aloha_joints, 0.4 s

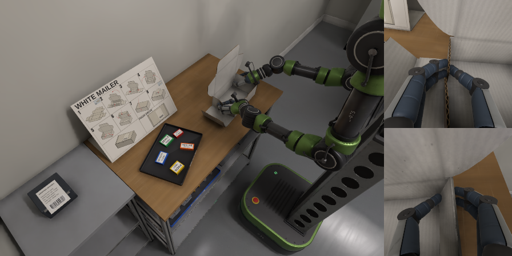R joints -8 -5 88 54 -47 51, 577 -91 39, 75 5 -66, 6 -100 0, 21, tips 0 -20 144, 12 18 145, -12 19 145. L joints -9 -16 91 71 -32 29, 530 119 39, 87 4 -50, 4 -100 0, 0, tips 0 7 144, 12 -7 147, -12 -7 146. Torso joints 751. Base. Camera 93 851 929, 40 -46 -79, -75 -66 1
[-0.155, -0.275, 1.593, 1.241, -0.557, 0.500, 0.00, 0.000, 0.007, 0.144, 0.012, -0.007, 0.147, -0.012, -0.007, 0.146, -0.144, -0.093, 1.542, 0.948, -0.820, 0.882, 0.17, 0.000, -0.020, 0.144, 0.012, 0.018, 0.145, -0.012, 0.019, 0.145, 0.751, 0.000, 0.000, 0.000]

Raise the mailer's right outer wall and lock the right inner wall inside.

[-0.160, -0.272, 1.570, 1.278, -0.542, 0.448, 0.00, 0.000, -0.017, 0.130, 0.012, 0.014, 0.136, -0.012, 0.012, 0.135, -0.136, -0.089, 1.522, 0.960, -0.820, 0.864, 0.02, 0.000, -0.008, 0.141, 0.012, 0.008, 0.143, -0.012, 0.010, 0.143, 0.750, 0.000, 0.000, 0.000]
